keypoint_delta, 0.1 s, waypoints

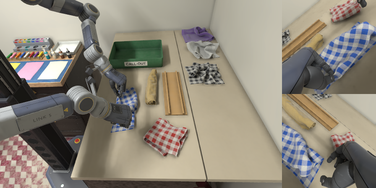R -119 558 426, -14 97 18, 97 9 24, 21, tips 15 22 124, 15 72 126, 6 44 75, -10 40 66, -21 39 59. L -153 615 635, -4 99 -15, -96 0 28, 0, tips 13 -39 124, 17 -52 125, 7 -45 63, -10 -43 56, -22 -42 51. Base. Camera 641, -5 70 72, 100 7 0

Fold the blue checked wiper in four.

R500500500495500500504501502t500500500i500500500m500500500r500500499l500500500 L501494502501500500501500500t507460478i508536476m500501501r500500500l501501500 B500500500
